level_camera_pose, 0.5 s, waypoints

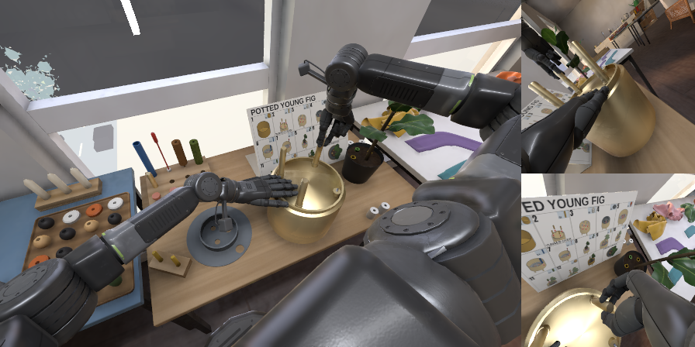R 181 416 486, -25 92 -31, 58 39 71, 11, tips 11 36 123, 26 59 125, 4 65 124, -10 42 57, -22 41 52. L 23 561 351, 27 95 11, -89 30 -33, 30, tips 56 -103 75, 27 -143 97, 5 -154 102, -17 -145 98, -40 -122 85. Base. Head -38 48. Camera 687, 1 75 66, 100 -1 0
R545604371475592469558539571011t500500500i500500500m500500500r500500500l500500500 L506640338527595511411530467030t500500500i500500500m500500500r500500500l500500500 B500500500 E500500

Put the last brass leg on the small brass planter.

R545599373475591468558541571033t504486502i498512501m502506501r500499507l500498506 L498630332522597509409524466018t499499499i500499499m501521517r500500499
